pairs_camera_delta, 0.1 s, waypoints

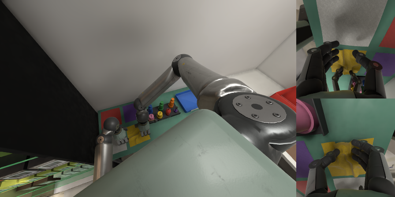R -31 236 799, 1 59 81, 31 77 -56, 30, tips 0 -24 143, 23 23 145, 0 24 145, -23 24 146. L -169 263 733, 7 56 83, -32 -77 55, 34, tips 0 27 145, 23 -25 147, 0 -25 147, -23 -25 147. Base. Camera 806, 0 -58 -82

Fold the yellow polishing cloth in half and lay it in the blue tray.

R: position x=+1 y=+4 z=+1 rotation rx=-0.2 ry=-0.1 rz=+0.0 grip=-20 thumb thumb_x=+0 thumb_y=+8 thumb_z=-1 index index_x=+0 index_y=-4 index_z=+0 middle middle_x=+0 middle_y=-2 middle_z=+0 ring ring_x=+0 ring_y=-3 ring_z=+0 | L: position x=+1 y=+0 z=+0 grip=+1 thumb thumb_x=+0 thumb_y=+0 thumb_z=+0 index index_x=+0 index_y=+0 index_z=+0 middle middle_x=+0 middle_y=-1 middle_z=+0 ring ring_x=+0 ring_y=-1 ring_z=+0 | base forward=+0 left=+0 turn_left=+0.0
